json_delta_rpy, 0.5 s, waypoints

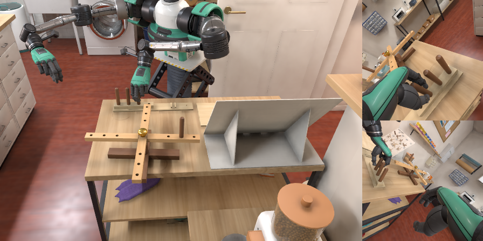R 632 -140 154, 6 34 -94, 17 93 34, 44, tips 15 17 125, 24 77 125, 6 77 125, -10 40 66, -21 39 59. L 415 112 61, 0 0 -100, -91 -42 0, 12, tips 15 -32 125, 24 -59 126, 6 -60 125, -10 -40 66, -22 -39 60. Base. Camera 1159 911 757, -64 -48 -61, -62 79 3

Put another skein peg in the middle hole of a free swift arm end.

{"right": {"thumb": {"thumb_x": 0.2, "thumb_y": 0.0, "thumb_z": 0.0}, "index": {"index_x": 0.2, "index_y": 0.1, "index_z": 0.0}, "middle": {"middle_x": 0.0, "middle_y": 0.4, "middle_z": -0.1}, "ring": {"ring_x": 0.0, "ring_y": -0.1, "ring_z": -0.3}, "little": {"little_x": -0.2, "little_y": 0.5, "little_z": -0.2}}, "left": {"position": {"x": 0.1, "y": 0.1, "z": 24.3}, "grip": 0.00, "thumb": {"thumb_x": 0.8, "thumb_y": -11.0, "thumb_z": -3.6}, "index": {"index_x": -0.8, "index_y": 6.8, "index_z": -2.2}, "middle": {"middle_x": 0.0, "middle_y": 5.4, "middle_z": -2.4}, "ring": {"ring_x": 0.3, "ring_y": -0.4, "ring_z": -2.7}, "little": {"little_x": 1.0, "little_y": -0.5, "little_z": -2.7}}}
